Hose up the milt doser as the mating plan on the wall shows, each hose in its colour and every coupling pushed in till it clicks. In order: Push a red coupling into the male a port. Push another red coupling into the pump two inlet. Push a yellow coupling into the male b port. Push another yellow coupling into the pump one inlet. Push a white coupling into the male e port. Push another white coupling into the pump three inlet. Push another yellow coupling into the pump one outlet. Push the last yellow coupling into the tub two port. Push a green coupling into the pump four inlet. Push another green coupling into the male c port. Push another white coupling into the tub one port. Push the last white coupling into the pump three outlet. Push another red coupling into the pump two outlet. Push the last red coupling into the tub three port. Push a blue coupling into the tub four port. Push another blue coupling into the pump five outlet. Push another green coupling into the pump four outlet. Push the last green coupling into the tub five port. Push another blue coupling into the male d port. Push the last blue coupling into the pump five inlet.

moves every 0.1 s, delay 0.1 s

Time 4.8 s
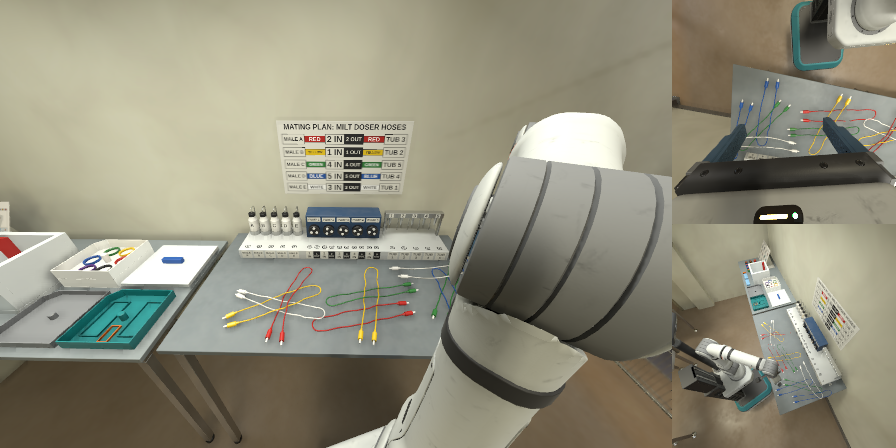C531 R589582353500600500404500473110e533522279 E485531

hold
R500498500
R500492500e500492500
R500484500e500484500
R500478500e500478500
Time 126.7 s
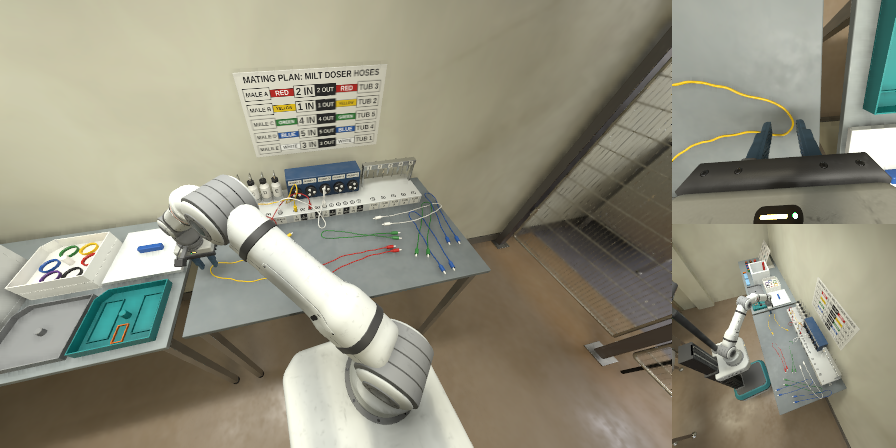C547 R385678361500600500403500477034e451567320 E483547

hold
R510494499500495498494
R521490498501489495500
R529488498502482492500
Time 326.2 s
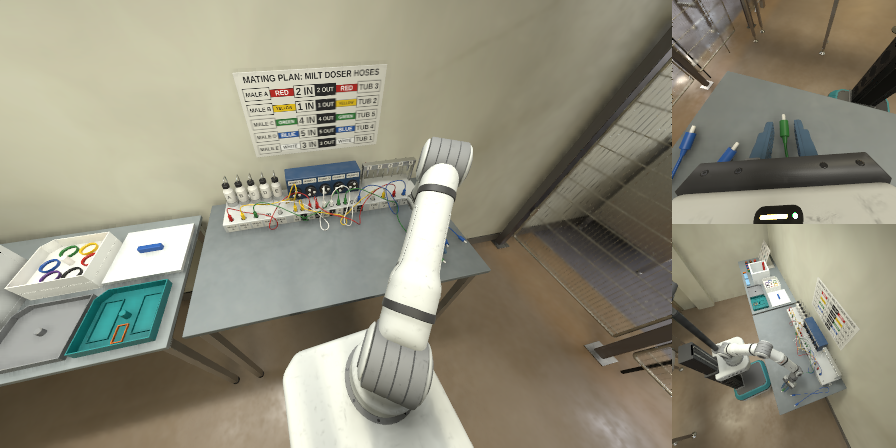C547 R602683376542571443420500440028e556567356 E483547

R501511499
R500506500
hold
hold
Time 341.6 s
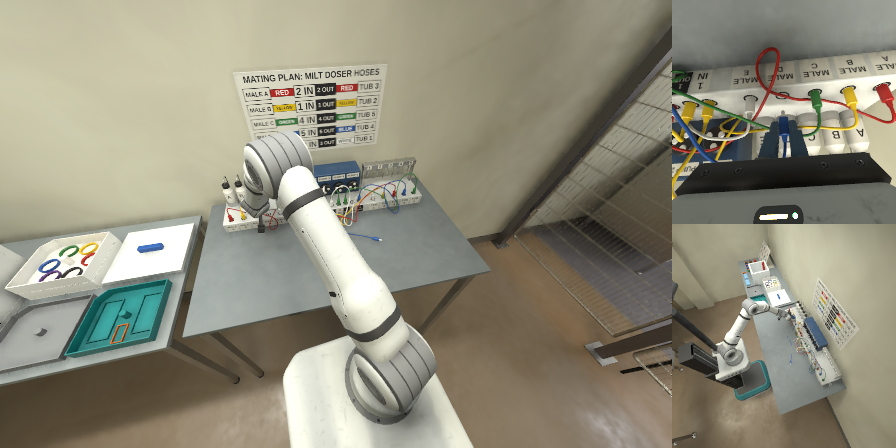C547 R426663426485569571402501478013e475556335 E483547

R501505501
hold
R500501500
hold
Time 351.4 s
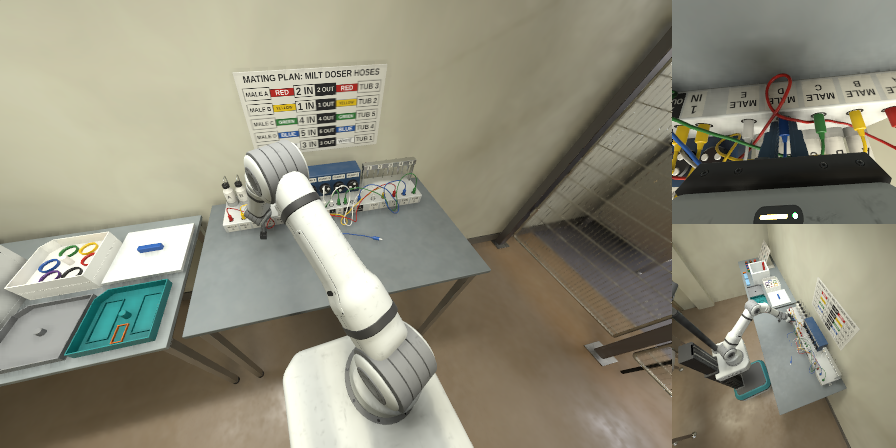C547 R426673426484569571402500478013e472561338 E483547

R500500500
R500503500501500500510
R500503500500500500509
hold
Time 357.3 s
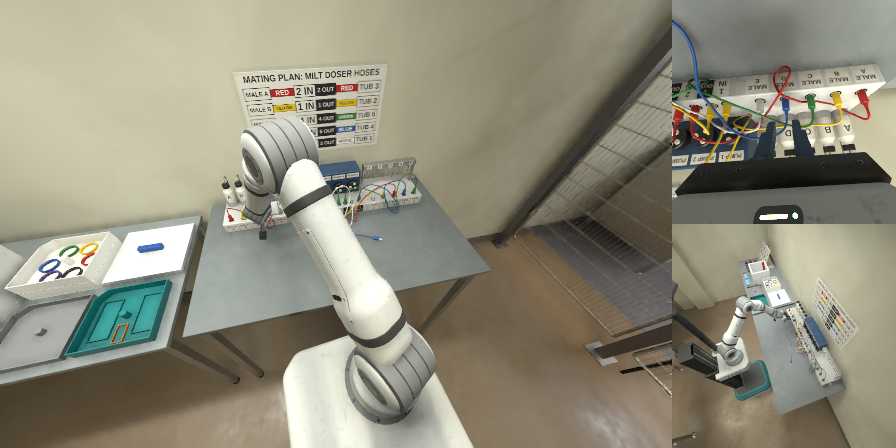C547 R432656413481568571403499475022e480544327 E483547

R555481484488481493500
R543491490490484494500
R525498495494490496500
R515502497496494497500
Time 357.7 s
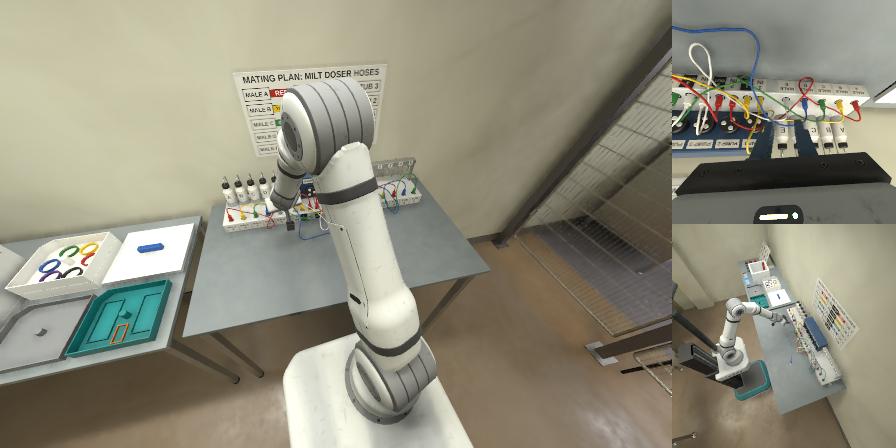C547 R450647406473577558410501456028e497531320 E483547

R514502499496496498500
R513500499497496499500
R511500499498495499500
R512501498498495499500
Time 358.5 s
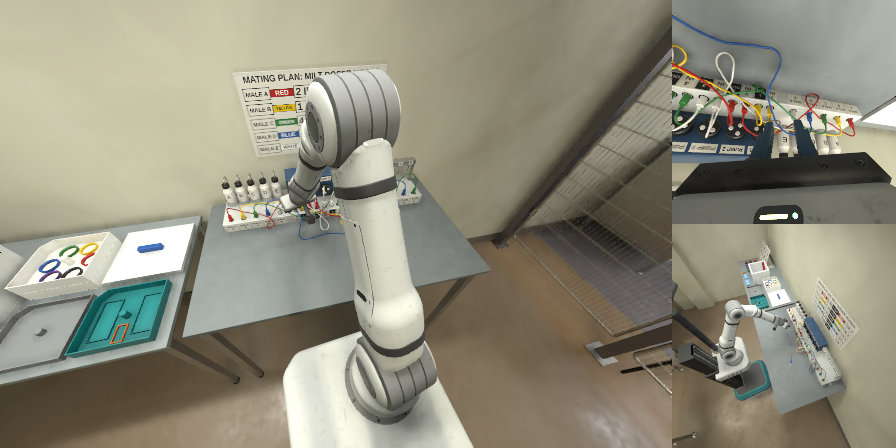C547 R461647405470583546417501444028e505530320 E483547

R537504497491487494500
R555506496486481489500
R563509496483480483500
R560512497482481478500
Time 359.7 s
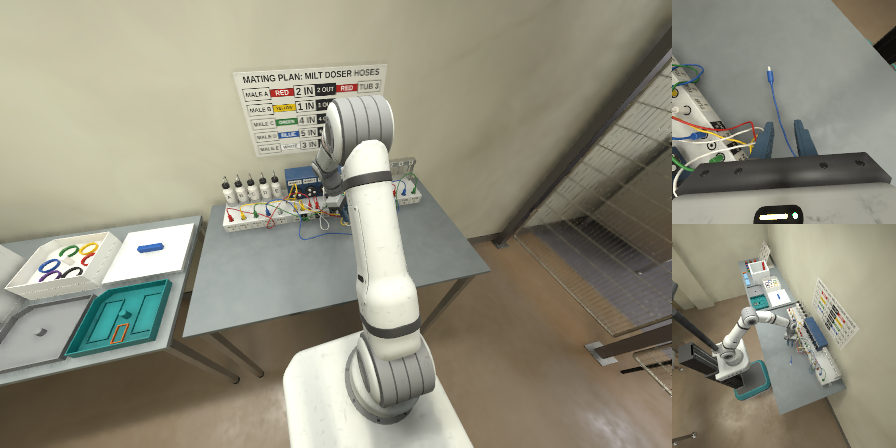C547 R514658403542590491467506406028e508543341 E483547

R541533501491498480500
R534535501493502489500
R522530500496503495500
R510522500498502498500
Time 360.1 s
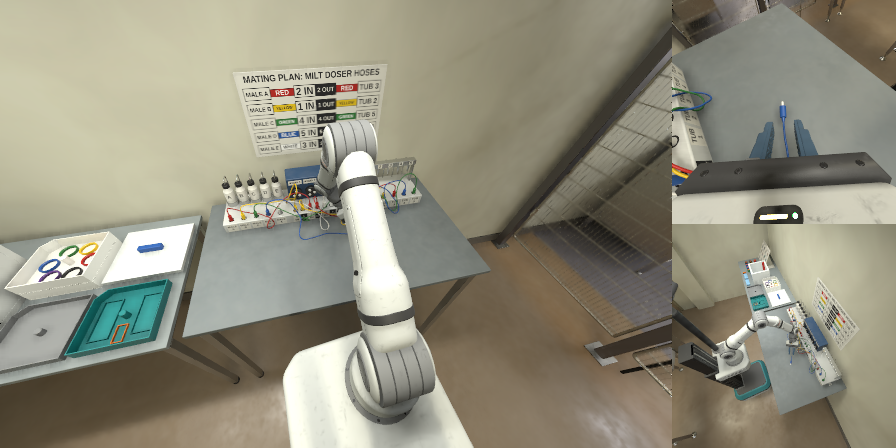C547 R530668403566573483473502404028e506558354 E483547

R502512500
hold
hold
hold
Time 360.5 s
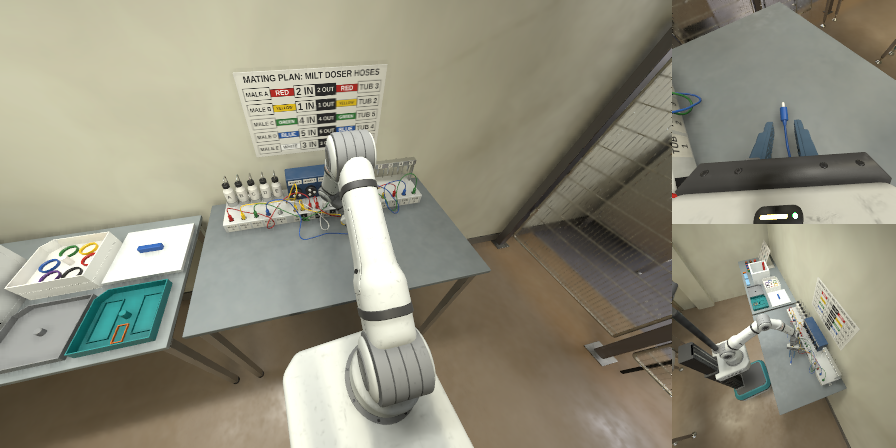C547 R534676404567571479470500405028e507563357 E483547

hold
R501500499
R507502497
R513505496
R518510495
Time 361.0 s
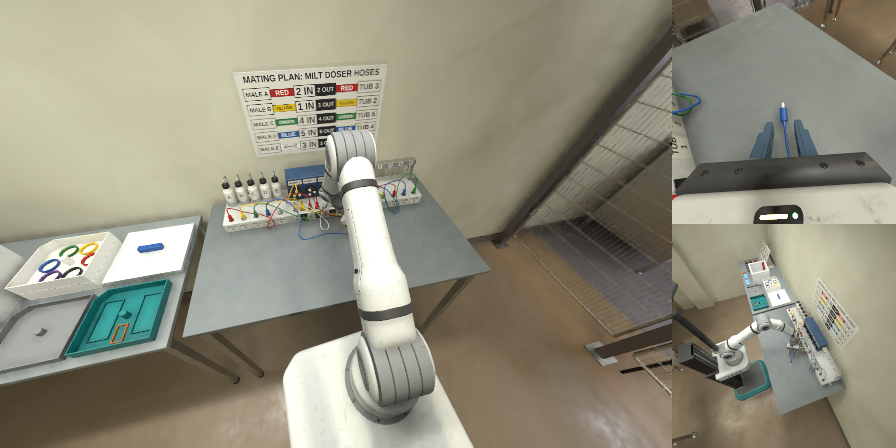C547 R535676403567571479470501405028e507563357 E483547

R519515494
R515519495
R509519498
R503516499
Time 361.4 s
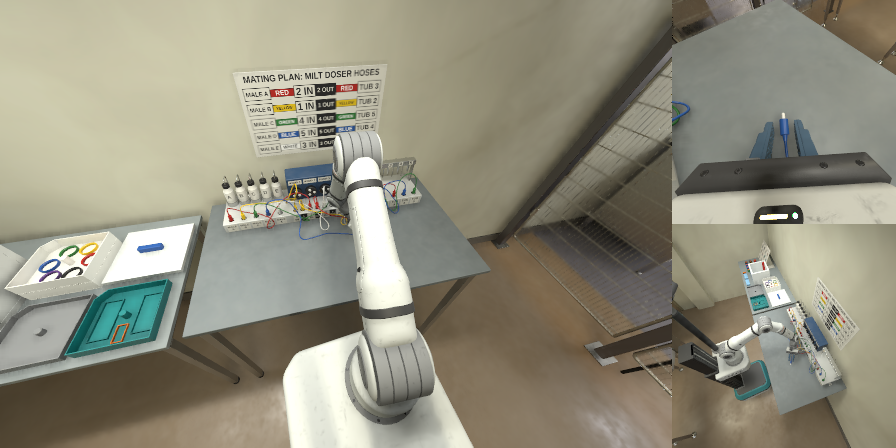C547 R542682401567571479470500405028e511565359 E483547

R501511499
R500505500
hold
hold
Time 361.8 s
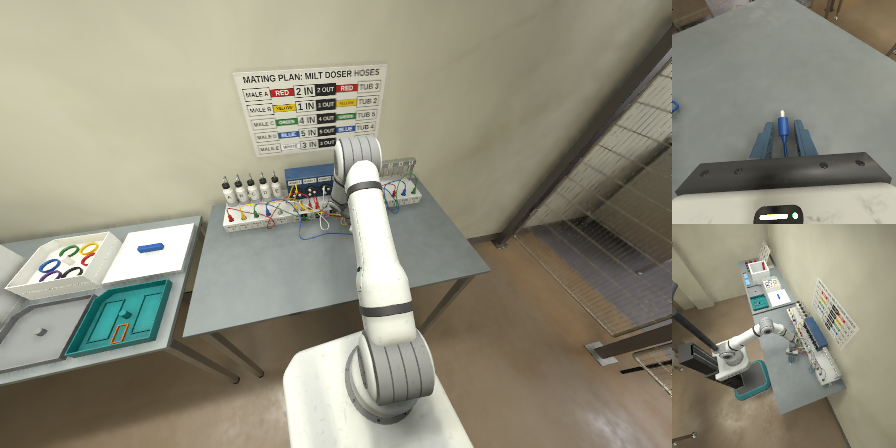C547 R543687401567571479470500405028e511568361 E483547

R500502500500499500471
hold
R500502500500500500500
hold
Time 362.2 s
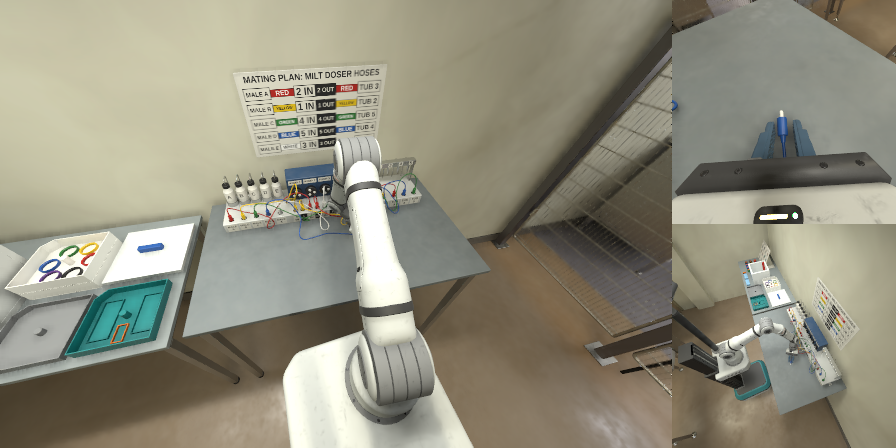C547 R542687401568570479471500404025e511568361 E483547

hold
hold
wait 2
R501489502503500501500
R500475503506500502500
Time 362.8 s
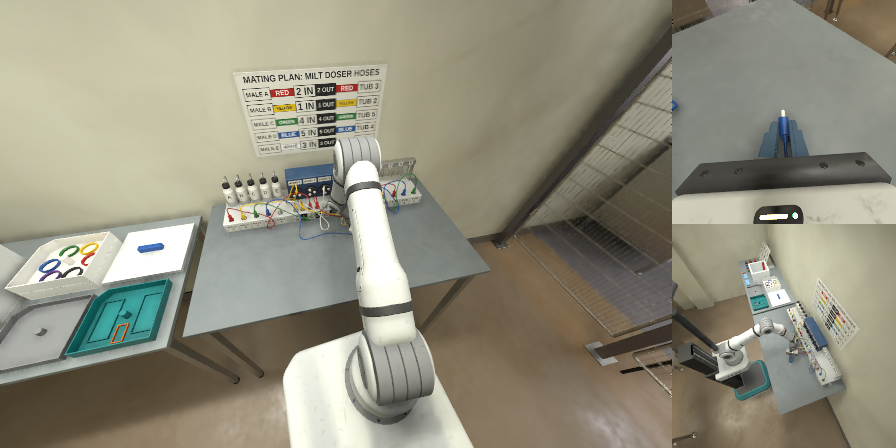C547 R542687401568570479470500405014e511569362 E483547

R497463505513503507500
R494461506520507513500
R493466509525510518500
R493473511526512520500
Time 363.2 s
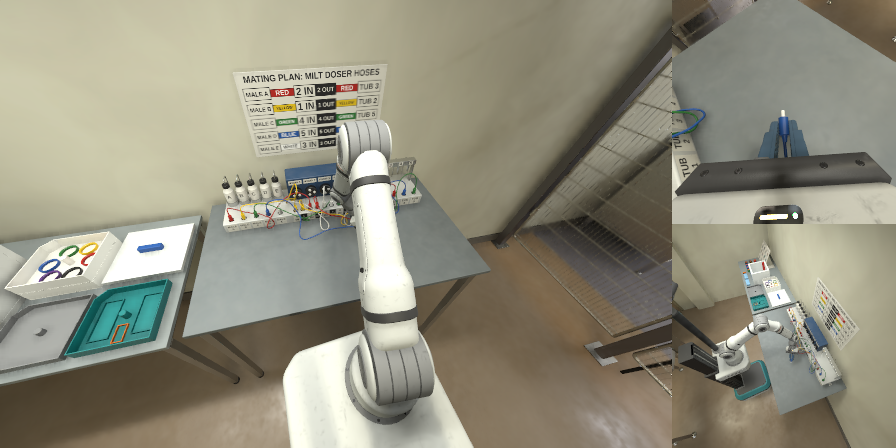C547 R541674403560580489465513407014e514554352 E483547

R491478513526513521500
R489480516526513521500
R488482518525513521500
R487483520525513521500
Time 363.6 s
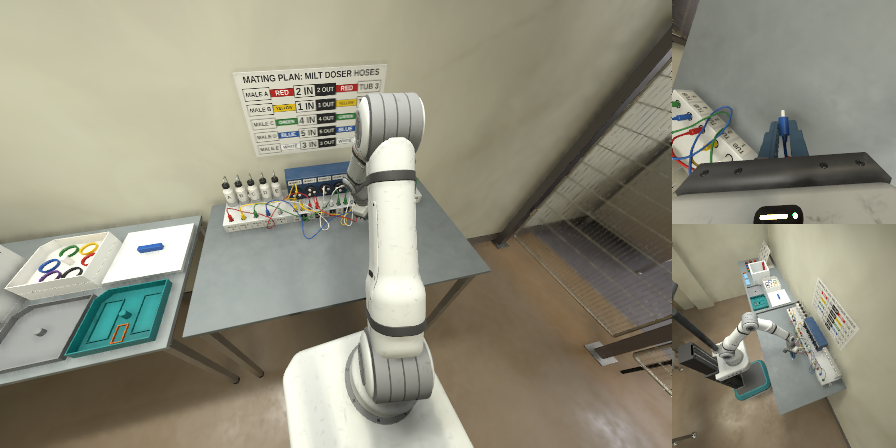C547 R537665408534593513443532424014e521540339 E483547

R486486523525513522500
R485488525524513523500
R485491527523514524500
R484493530522514524500
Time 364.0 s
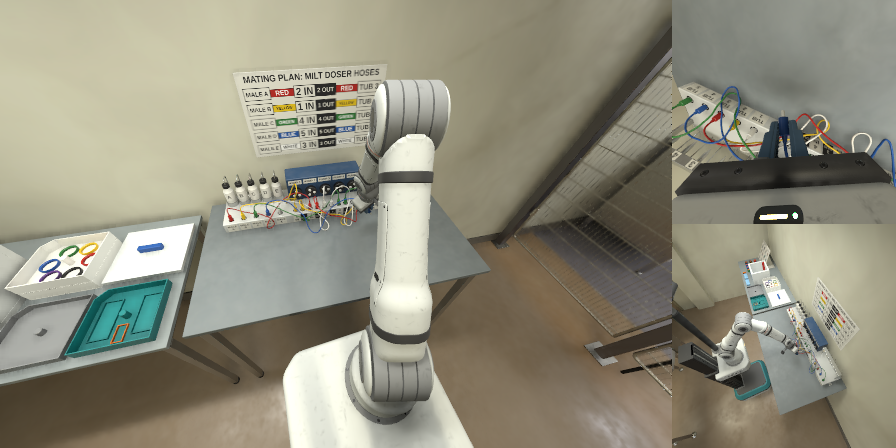C547 R531658417510590542420532450014e525534333 E483547

R484497531521513525500
R484500534519512526500
R483506541516508522500
R482512547513504516500
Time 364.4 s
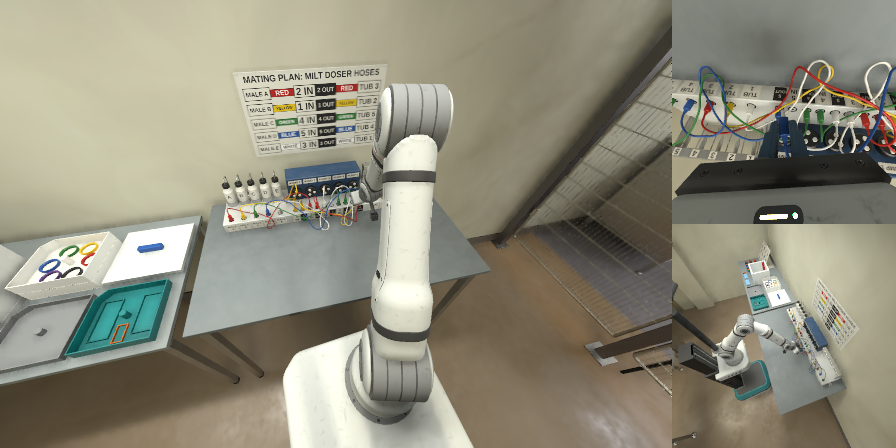C547 R525656430491575566404512474014e528537337 E483547

R485517541508501508500
R491519529504499503500
R496516515
R499514505
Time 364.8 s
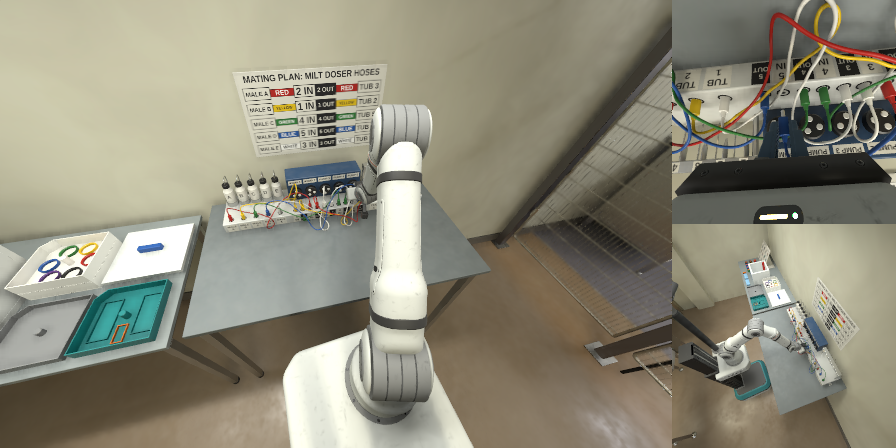C547 R519662446483564575402500478014e527548348 E483547

R500509501
R500506499
R500503499
hold
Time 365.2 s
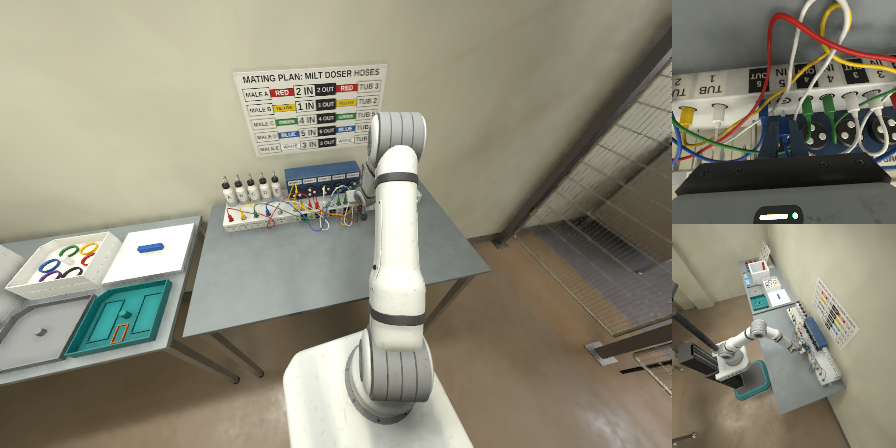C547 R519666448483563575403500478014e527552351 E483547

hold
R500500500
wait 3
R499503499
R498506499
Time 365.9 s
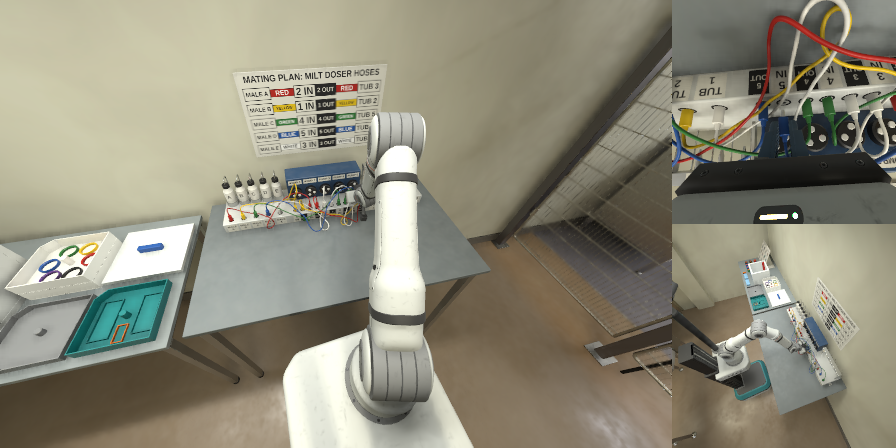C547 R519667448483563575403500478014e527552352 E483547

R498507499
R499506500
R500507500
R500507499
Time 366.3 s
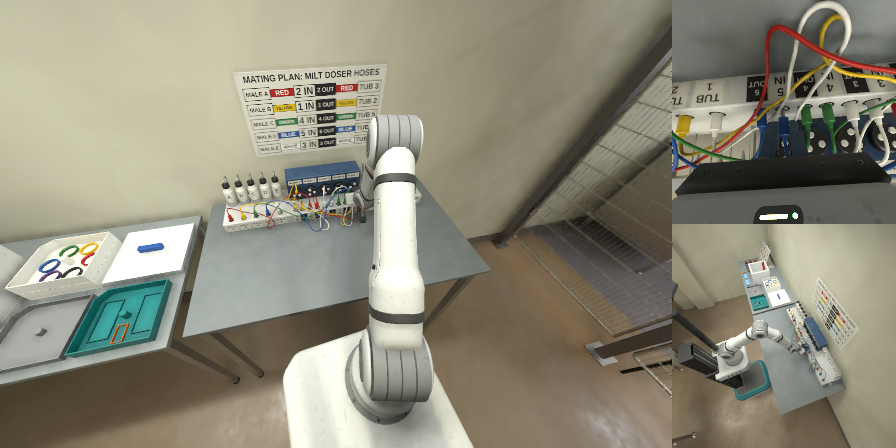C547 R518670447483563575403500478014e527554353 E483547

R500506499
R500507500499500500500
R500506499498500500500
hold
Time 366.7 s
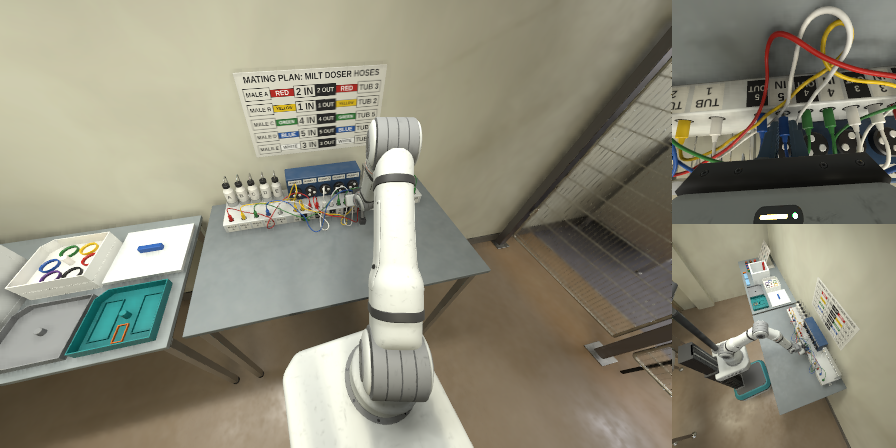C547 R518671447483563576403500478014e527555354 E483547

R500504499
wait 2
R500507499
R500510499
R500512499497500500500
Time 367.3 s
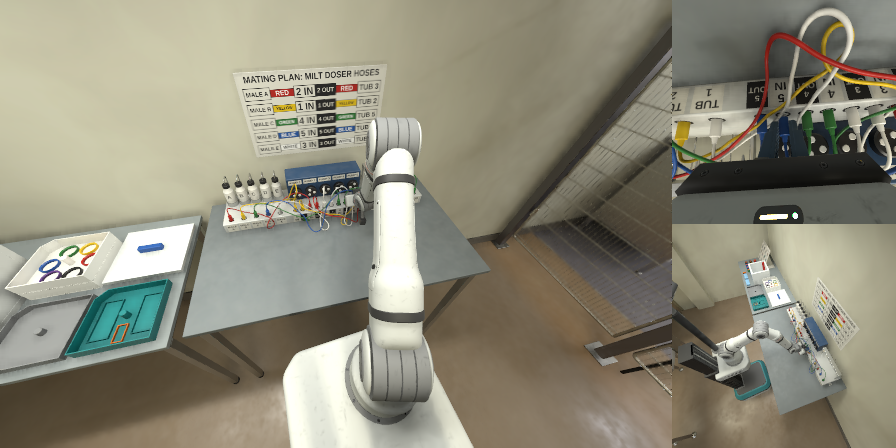C547 R518672448483563576403500478014e527555355 E483547

R500514499
R500515499
R500512498
hold
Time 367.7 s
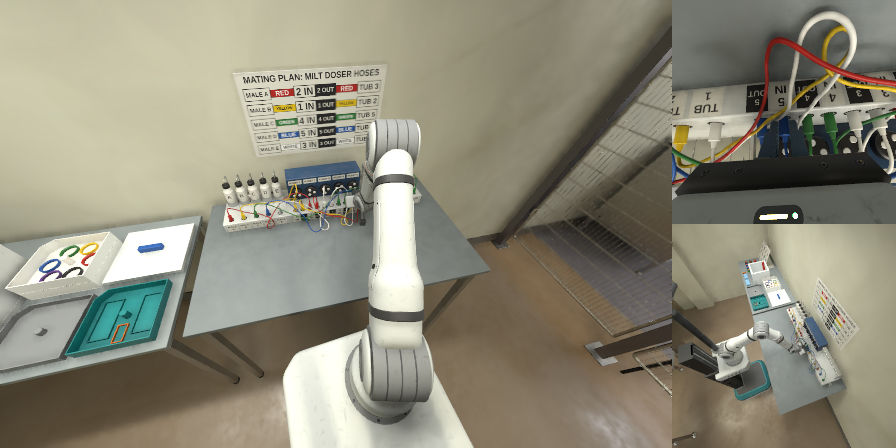C547 R518673448482563576403500478014e527556356 E483547

hold
R500504499498500499500
R500498500499500499500
R500496500
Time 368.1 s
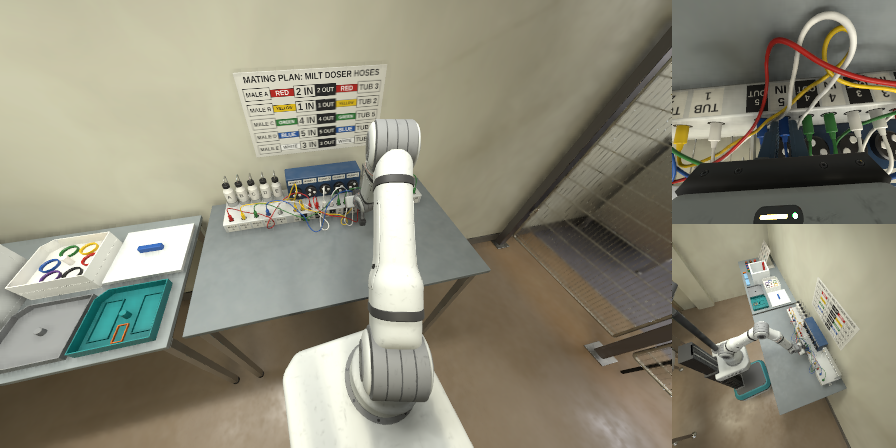C547 R518673448483563576403500478014e527556355 E483547

hold
hold
R500499500
R500502500501500500510
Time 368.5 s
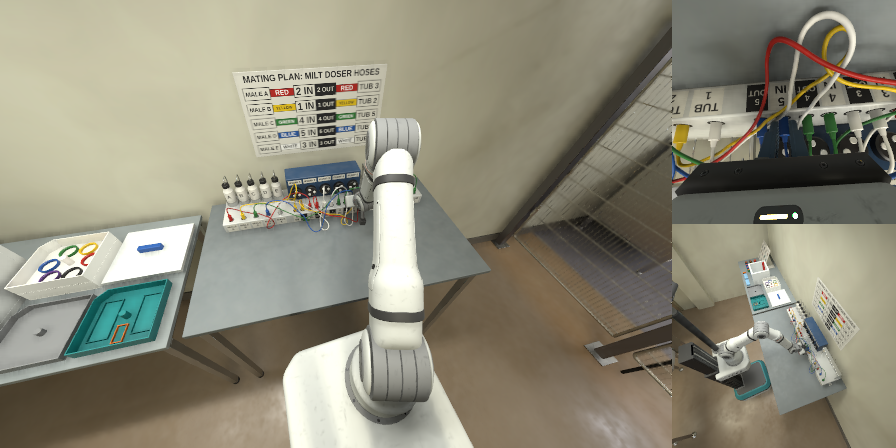C547 R518673447483564575403500478014e527556354 E483547

R500503500501500500508
hold
hold
R501500498
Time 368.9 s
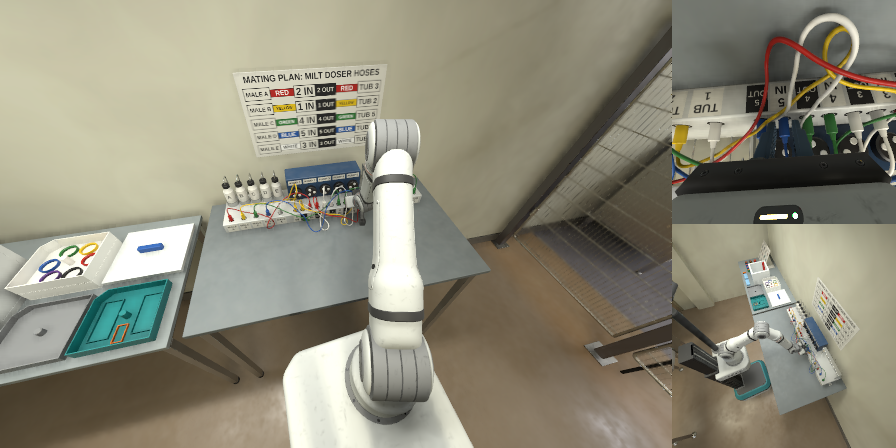C547 R518673448483563575403501478022e527556355 E483547

R502494490
R504485481500500500538
R507473470
R509466462
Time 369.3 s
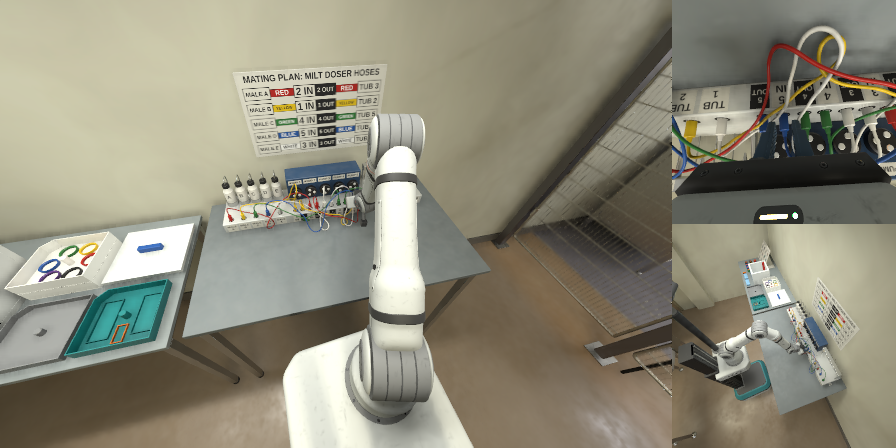C547 R519669442483563576403501478022e527553352 E483547

R510462457
R510461456
R509463459
R508469465
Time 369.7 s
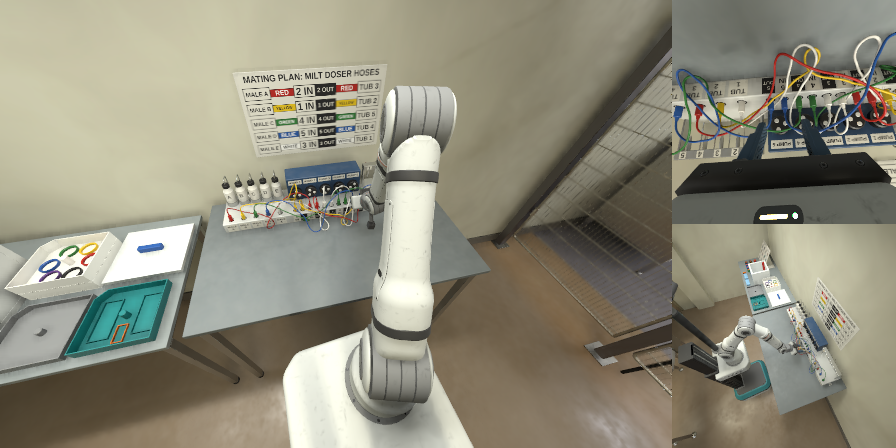C547 R523654425483563576403501478054e530538337 E483547

R505478475
R503486484
R502493493
hold
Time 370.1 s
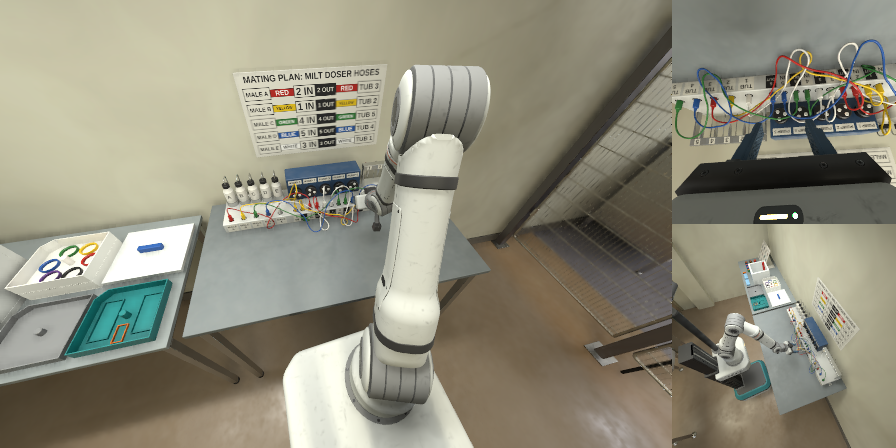C547 R525645416483563576403501478060e530529324 E483547

R500500500
hold
hold
hold
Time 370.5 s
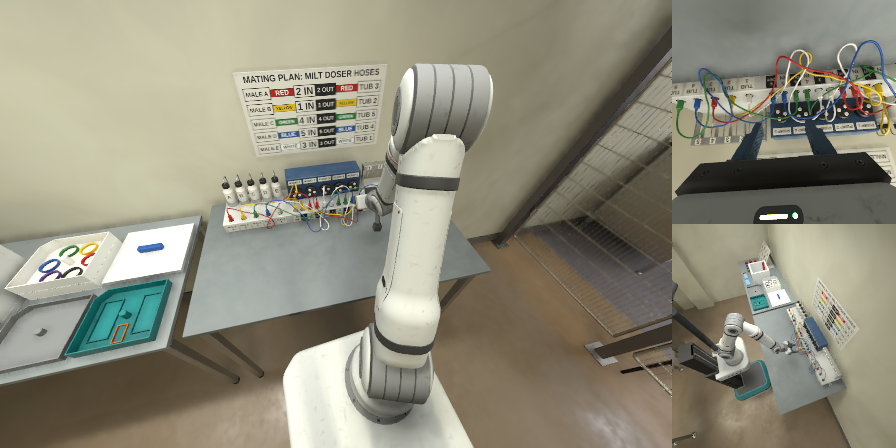C547 R525645415483563575403501478060e531528323 E483547

hold
hold
hold
hold
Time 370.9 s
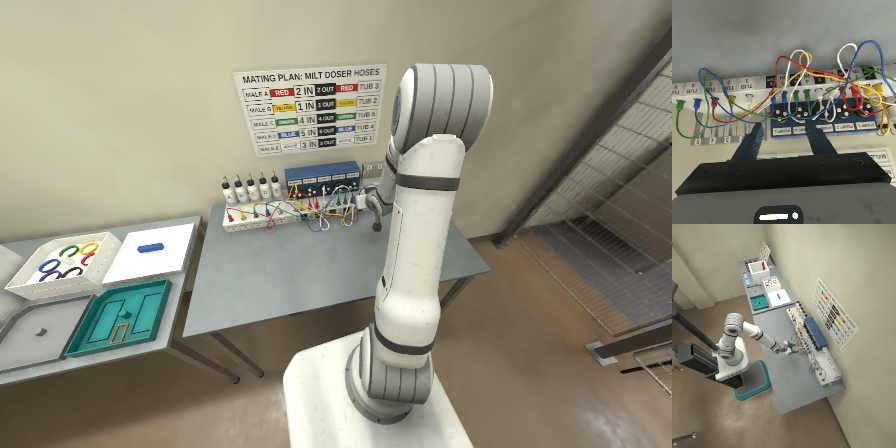C547 R525645415483563575403501478060e530528323 E483547

done
